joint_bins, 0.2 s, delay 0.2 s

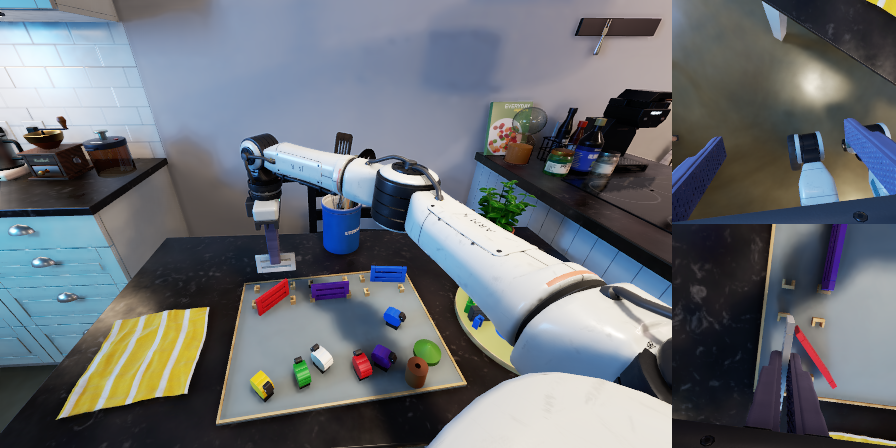R joints 90 28 -86 43 -92 93 140, 628 -304 116, 0 1 -100, -83 56 0, 6. L joints 104 49 -88 115 104 -98 67, 396 194 200, 0 0 -100, 0 -100 0, 128. Torso joints 304. Base. Head -42 31. Camera 137 -60 527, 64 -57 -51, -67 -74 0

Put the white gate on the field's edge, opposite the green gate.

130 164 124 173 134 127 127 1 128 128 128 128 128 128 128 255 129 128 128 128 128 128
